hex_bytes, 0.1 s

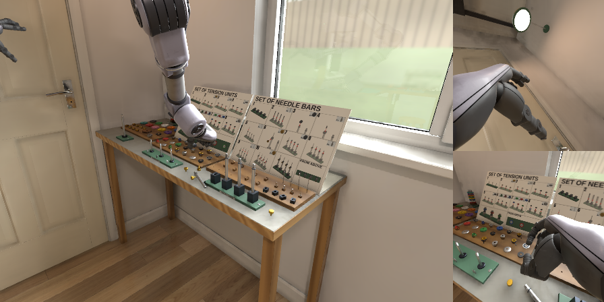R -109 323 916, -31 83 46, 62 -18 76, 9, tips 16 30 108, 22 63 110, 5 44 74, -11 40 66, -27 37 60. L -769 -21 1028, 13 37 92, -20 92 -34, 96, tips 15 12 123, 26 -105 124, 5 -106 125, -16 -106 122, -40 -102 103. Base. Camera 434, 0 35 94, 100 -1 0

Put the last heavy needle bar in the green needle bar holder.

7D27DF7FA76B7E989CE8A800800800800800800800800800800800800800800800800800800800800800000800800800800800800800800800800800800800800800800800800
